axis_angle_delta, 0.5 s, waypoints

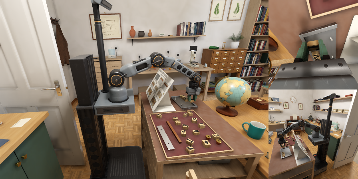R 657 23 83, 1 0 -100, -100 1 -1, 33. Base. Camera 153 -907 574, 3 93 -38, 100 -5 -3

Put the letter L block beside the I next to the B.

position: 0.5 6.6 -2.5; rotation: 0.00 0.00 1.00 6.7; gripper: 2.7
